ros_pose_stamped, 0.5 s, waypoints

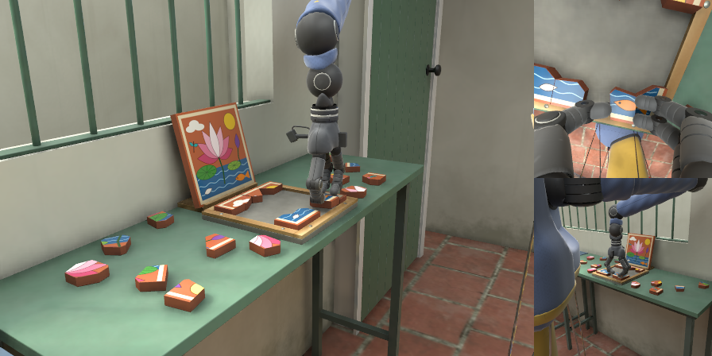R 546 -297 836, -1 1 -100, -48 -88 0, 32, tips 0 -29 159, 15 27 160, -15 26 160. Base. Camera 753 712 1189, -7 -96 -28, -100 8 -2
pose: {position: {x: 0.5457, y: -0.2973, z: 0.8356}, orientation: {x: -0.969, y: 0.249, z: 0.005, w: 0.004}}
gripper: {position: 0.0324}
thumb: {thumb_x: 0.0000, thumb_y: -0.0285, thumb_z: 0.1587}
index: {index_x: 0.0152, index_y: 0.0266, index_z: 0.1605}
middle: {middle_x: -0.0152, middle_y: 0.0262, middle_z: 0.1600}
base: {forward: 0.0000, left: 0.0000, turn_left: 0.000}

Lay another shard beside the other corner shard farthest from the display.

pose: {position: {x: 0.5446, y: -0.2970, z: 0.8346}, orientation: {x: -0.969, y: 0.249, z: 0.005, w: 0.004}}
gripper: {position: 0.0178}
thumb: {thumb_x: 0.0000, thumb_y: -0.0275, thumb_z: 0.1587}
index: {index_x: 0.0152, index_y: 0.0256, index_z: 0.1605}
middle: {middle_x: -0.0152, middle_y: 0.0253, middle_z: 0.1600}
base: {forward: 0.0000, left: 0.0001, turn_left: 0.000}
